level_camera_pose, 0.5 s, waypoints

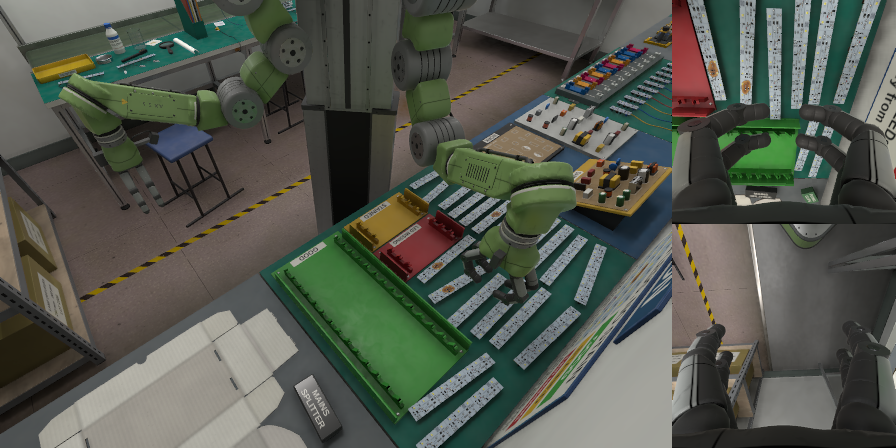R -519 583 666, 0 100 0, 60 0 -80, 126, tips 18 -74 147, 18 74 147, -18 74 147, -18 -74 147. L 282 604 375, 0 100 0, 63 0 -78, 28, tips 18 22 131, 18 -22 130, -18 -22 130, -18 21 130. Base. Camera 736, -3 74 67, 100 4 0
R370646417500600500560500420126t500500500i500500500m500500500r500500500 L571651344500600500563500422028t500500500i500500500m500500500r500500500 B500500500

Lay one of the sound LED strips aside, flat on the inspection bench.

L553676308500600500551500414028
